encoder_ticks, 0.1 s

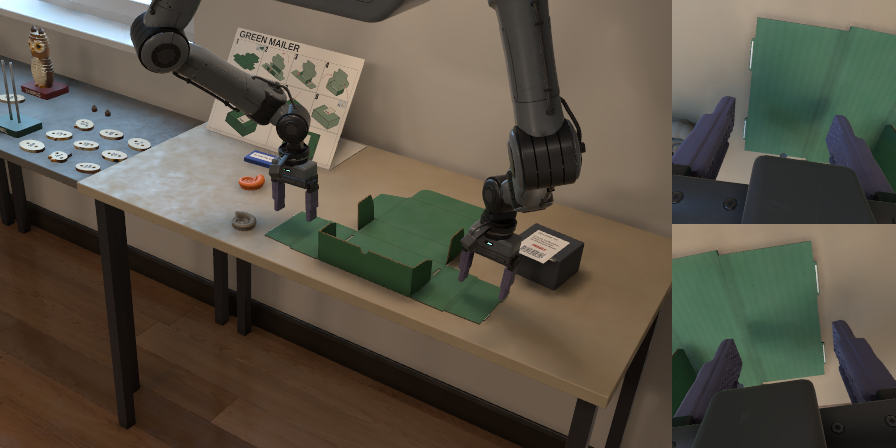R joints -18 26 -24 87 -31 -53 59, 219 -235 48, 0 6 -100, -2 -100 -6, 80. L joints -16 27 -25 86 -32 -53 58, 227 240 49, 0 -5 -100, -2 -100 5, 80. Torso joints 749. Base. Camera -1133 -727 973, 73 46 -50, 55 -83 5
1843,2346,1776,3033,1699,1448,2714,80,1861,2355,1765,3027,1687,1448,2712,80,749,0,0,2048

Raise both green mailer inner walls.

1868,2336,1747,2967,1742,1485,2684,80,1886,2344,1736,2960,1732,1485,2679,80,749,0,0,2048
